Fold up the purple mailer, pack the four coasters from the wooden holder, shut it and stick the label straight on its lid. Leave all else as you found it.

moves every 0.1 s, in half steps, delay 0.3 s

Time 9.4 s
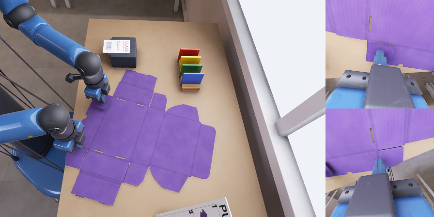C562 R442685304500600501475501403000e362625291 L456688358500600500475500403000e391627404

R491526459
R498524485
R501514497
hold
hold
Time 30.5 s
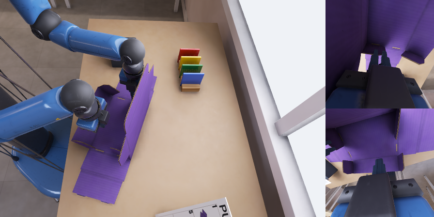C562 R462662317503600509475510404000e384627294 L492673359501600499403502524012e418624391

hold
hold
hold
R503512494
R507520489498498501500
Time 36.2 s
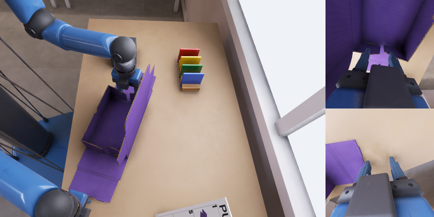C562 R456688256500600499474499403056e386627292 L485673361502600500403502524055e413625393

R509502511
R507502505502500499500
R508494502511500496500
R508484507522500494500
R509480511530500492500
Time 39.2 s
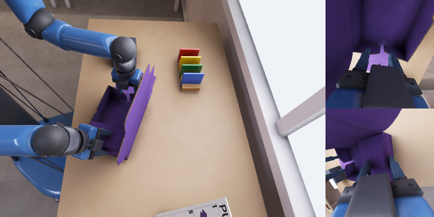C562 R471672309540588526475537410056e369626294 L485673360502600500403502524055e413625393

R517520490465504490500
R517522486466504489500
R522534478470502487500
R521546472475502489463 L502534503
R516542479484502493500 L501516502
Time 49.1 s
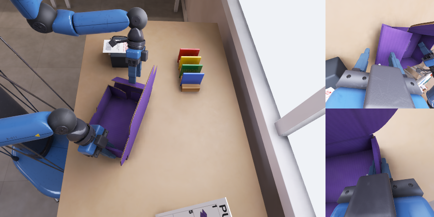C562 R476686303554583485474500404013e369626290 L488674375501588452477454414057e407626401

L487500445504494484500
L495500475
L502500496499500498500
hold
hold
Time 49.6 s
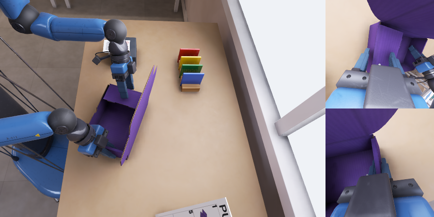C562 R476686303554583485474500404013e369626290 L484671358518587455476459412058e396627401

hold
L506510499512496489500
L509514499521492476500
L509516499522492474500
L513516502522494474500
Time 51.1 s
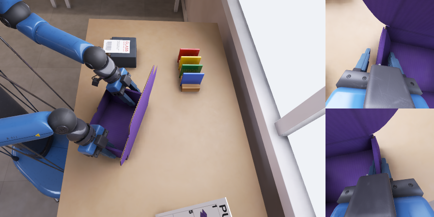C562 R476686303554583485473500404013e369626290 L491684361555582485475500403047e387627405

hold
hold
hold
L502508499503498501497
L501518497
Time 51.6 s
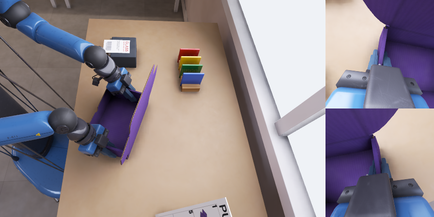C562 R476686303554583485474500404013e369626290 L491683361556581484474499403015e387627405

L501530497
L500542496
L501544497
L501544497
hold
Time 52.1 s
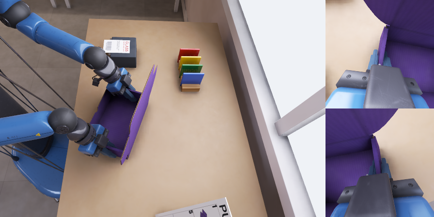C562 R476686303554583485474500404013e369626290 L491684361556581485475500403015e387627405

L501540497500500500508
hold
hold
L502536496500500496517
hold
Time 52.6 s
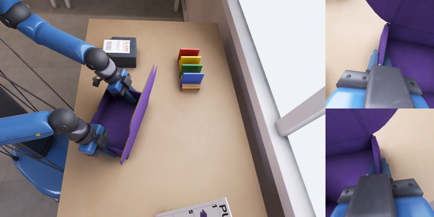C562 R476686303554583485474500404013e369626290 L491686361554583485474500403015e388627404

hold
hold
L506530499
L506510499
L506492499500496493468
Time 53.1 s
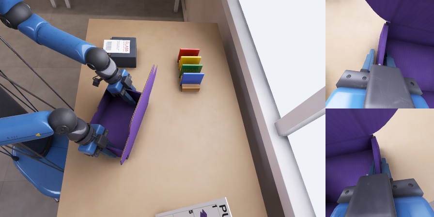C562 R476686303554583485474500404013e369626290 L490686361553584484473499404032e389627404

L505490497
L505494497
hold
hold
hold
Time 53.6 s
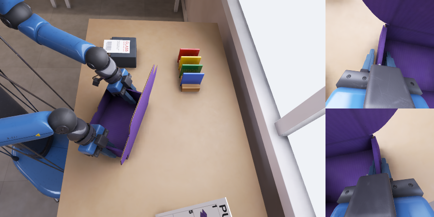C562 R476686303554583486474500404013e369626290 L491685361553583485474500403032e388627404

hold
hold
L501512497499500498508
L501522497
L501534497
L501544497
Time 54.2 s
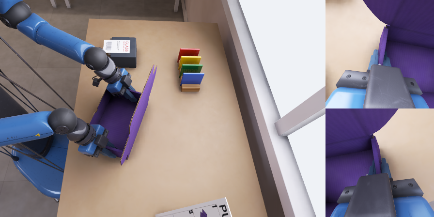C562 R476686303554583485474500403013e369626290 L491684361555582486474500403013e388627405

L501542497498498501508
hold
hold
hold
hold
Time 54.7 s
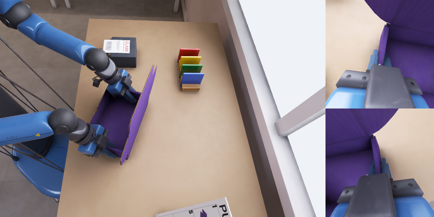C562 R476686303554583485474500403013e369626290 L491686361554583486474500403014e389627404

hold
R501514497498502497519 L503536498500498496518
hold
hold
hold
L503534498
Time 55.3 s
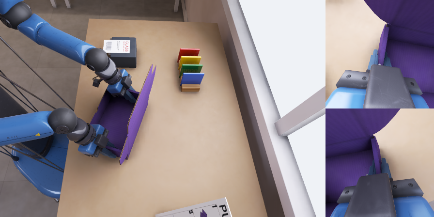C562 R476686303554583485474500404019e369626290 L491686361554583486474500403014e389627404

hold
L506532503508498491500
L508530509522498485500
L509528511523498484500
R501514497498500497500 L506530506
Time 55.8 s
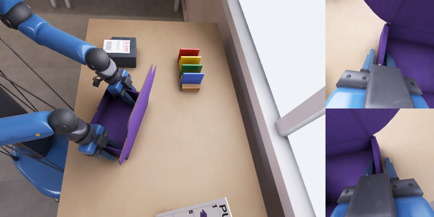C562 R476686303554583485474500404032e369626290 L491686361553584487474502404032e389627404

L503526498496496493500
L501516490479496500500
L501512490477494500500
L504510495
hold
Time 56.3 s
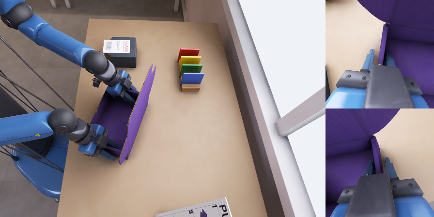C562 R476686303554583486474500403032e369626290 L491686361553584488472504404032e389627404

hold
R501484497 L503482498500500496500
R502452499 L503452498
R493426504 L494426501
R476420507 L476418507
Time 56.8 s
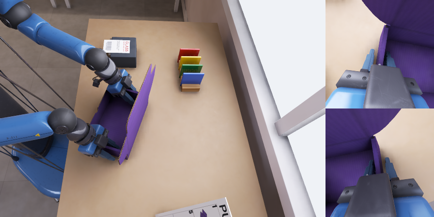C562 R476684303554583485474500404032e368626290 L491684361554583485474500404032e388627405

R468418509 L467418510
R471424510 L468424509500500500500
R484456504 L482456505
R496488500 L498488501
R502502499
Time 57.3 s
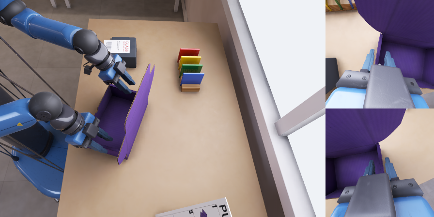C562 R471665305555582485474500404032e365625287 L486665362556582485474500403032e383626407

hold
hold
hold
hold
R496500500
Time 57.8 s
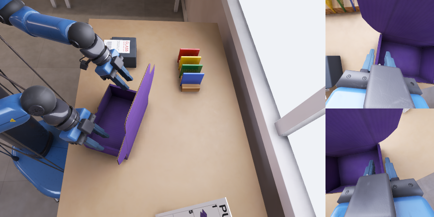C562 R470661305555582485473500404032e363625287 L485661362555582485474500403032e382626408

R494498501
R496498500
hold
hold
L503498505500500500504
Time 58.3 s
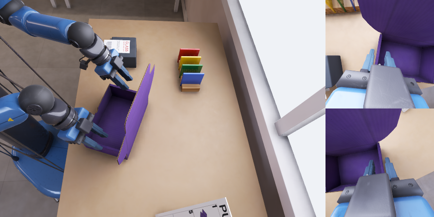C562 R469661305555582485474500404032e363625286 L485661362555582485474500403032e382626408

L530494531499498503500
L556490558500494504500
L568490570502490511500
L569490569502486515500
L575490563503484517500
L581492553503484517500
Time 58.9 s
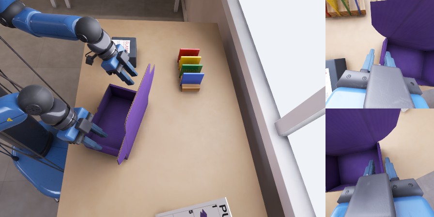C562 R469661305555582485473500404032e363625286 L493660371554583487477499403036e389627403

L585494536503482517500
L591498522502482515500
L594500506502484515500
L595500496503484517500
L595500492503484517500
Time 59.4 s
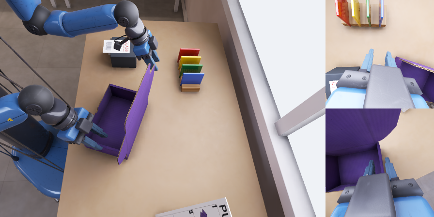C562 R469661305555582485473500404032e363625286 L512658385542591494491498400036e411626399

L592500491503486514500
L591500489502490508500
L582498490500494504500
L547498494
L515498498
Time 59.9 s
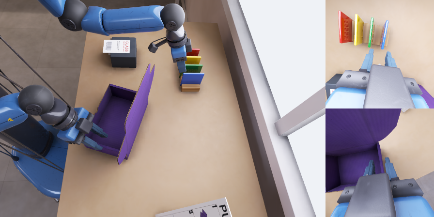C562 R469661305555582485473500404032e363625286 L541658385527596502507500400036e449609394

L500500500
hold
hold
hold
hold
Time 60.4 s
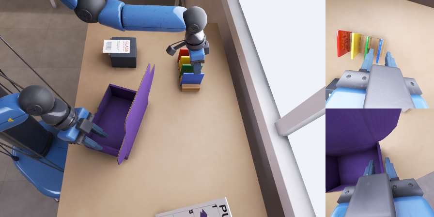C562 R469661305555582485473500404032e363625286 L550658384526597502509500400036e456604393

L502502499
hold
hold
hold
L502530499
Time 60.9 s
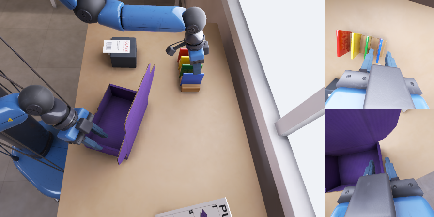C562 R469661305555582485473500404032e363625286 L550658384526597502508500400036e456604393

L503562498
L502566499
L503552501
L501528502
hold
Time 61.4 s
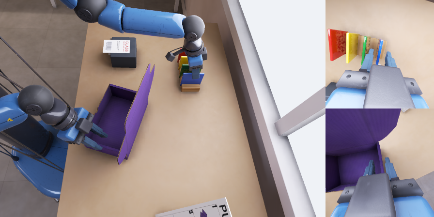C562 R469661305555582485473500404032e363625286 L551669384525597502508500400036e457603393

hold
L499500498500500500464
L499500498
hold
hold
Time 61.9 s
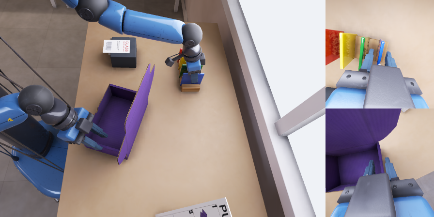C562 R469661305555582485473500404032e363625286 L551672384526597502508500400036e458602393

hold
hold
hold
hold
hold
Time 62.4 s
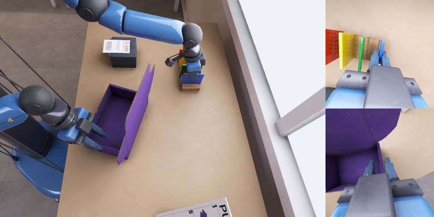C562 R469661305555582485473500404032e363625286 L551672384526597502508500400012e458602393

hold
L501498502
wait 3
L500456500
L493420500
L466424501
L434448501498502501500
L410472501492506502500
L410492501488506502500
